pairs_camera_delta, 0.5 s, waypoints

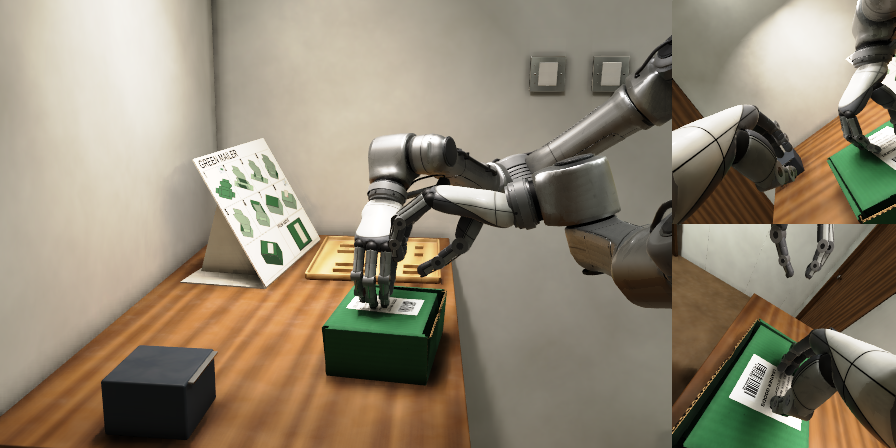R 78 110 1185, 0 98 22, -34 21 -92, 41, tips 14 24 134, 25 78 135, 7 83 138, -12 78 131. L 105 45 989, -55 77 32, 80 60 -6, 22, tips 15 -32 134, 25 -70 135, 6 -69 135, -11 -70 132. Base. Camera 463, -1 -98 -22

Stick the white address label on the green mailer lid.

R: position x=+38 y=-2 z=-11 rotation rx=+0.0 ry=+0.0 rz=-0.1 grip=-2 thumb thumb_x=+0 thumb_y=+1 thumb_z=+0 index index_x=+0 index_y=+0 index_z=+0 middle middle_x=-1 middle_y=-5 middle_z=-2 | L: position x=+1 y=+0 z=+0 rotation rx=+0.0 ry=+0.0 rz=+0.1 thumb thumb_x=+0 thumb_y=+0 thumb_z=+0 index index_x=+0 index_y=+0 index_z=+0 middle middle_x=+0 middle_y=+0 middle_z=+0 ring ring_x=+0 ring_y=+1 ring_z=+0 | base forward=+0 left=+0 turn_left=+0.0
